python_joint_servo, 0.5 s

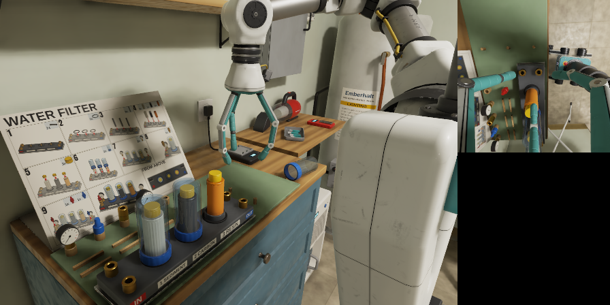R joints 141 40 -122 118 -58 77 89, 384 -98 177, 1 0 -100, -91 42 0, 78, tips 0 -45 199, 39 23 199, -39 23 200. Torso joints 323. Base. Camera -37 363 433, 66 -65 -38, -70 -71 2
arm.servo_j([2.468, 0.693, -2.134, 2.057, -1.006, 1.337, 1.546])
arm.gripper.move(0.078)
arm.move_thumb(0.000, -0.045, 0.199)
arm.move_index(0.039, 0.023, 0.199)
arm.move_middle(-0.039, 0.023, 0.200)
torso.move(0.323)
base.move(0.000, 0.000, 0.000)

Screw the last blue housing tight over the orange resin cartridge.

arm.servo_j([2.426, 1.070, -2.163, 2.091, -1.207, 1.515, 1.023])
arm.move_thumb(0.000, -0.046, 0.199)
arm.move_middle(-0.040, 0.024, 0.200)
